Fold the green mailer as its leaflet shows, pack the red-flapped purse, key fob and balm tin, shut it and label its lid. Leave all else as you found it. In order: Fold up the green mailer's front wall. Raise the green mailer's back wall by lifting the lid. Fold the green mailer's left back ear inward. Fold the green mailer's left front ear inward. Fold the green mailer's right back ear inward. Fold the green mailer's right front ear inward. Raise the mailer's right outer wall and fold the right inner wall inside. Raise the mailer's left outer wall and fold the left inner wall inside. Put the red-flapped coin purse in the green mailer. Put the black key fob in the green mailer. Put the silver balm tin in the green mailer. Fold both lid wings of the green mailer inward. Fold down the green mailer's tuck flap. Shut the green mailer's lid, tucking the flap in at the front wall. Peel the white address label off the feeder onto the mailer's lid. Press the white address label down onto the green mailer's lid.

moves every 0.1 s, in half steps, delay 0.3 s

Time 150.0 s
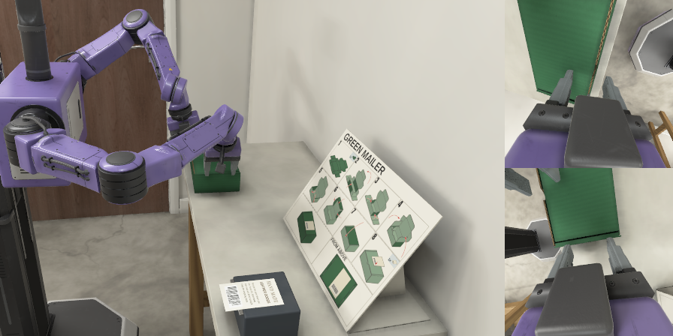C528 R487666552494588547598498518065e441624459 L466668584525597503406525478053e413587652

R520488377511496472500 L545468483477464502494e504502494
R517488376511496472500 L543468484477464502500
R517488376511496472496 L543468484477464502494
R517486376511496472500 L543468484475462503500
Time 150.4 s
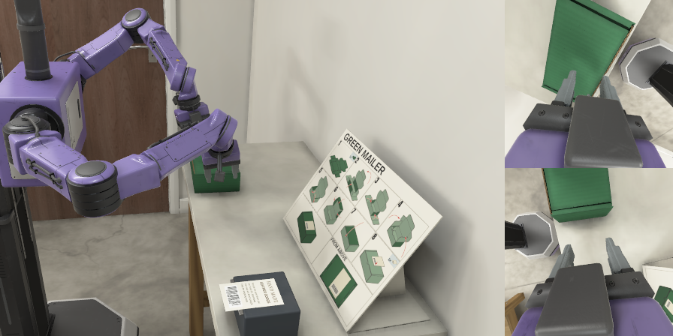C528 R490662533506585552596482519062e428625444 L473661581524597495412519456041e413587651

R518486378511494472500 L543468484475464501494
R517488376511494472500 L541470484475464501500
R515488377511494472497 L539472485479468501494
R511490376511496472500 L532476488484474502500
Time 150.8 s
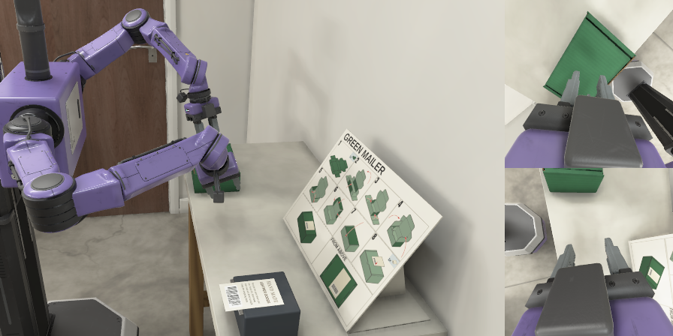C528 R493660511518579558591464520058e413625434 L480656579524596486424510435029e414587649

R508492375509496473500 L524482491487480500494
R504494375509496473500 L513490495
R500496376511496472496 L506496498496494500494e503506503
R498498377511496472500
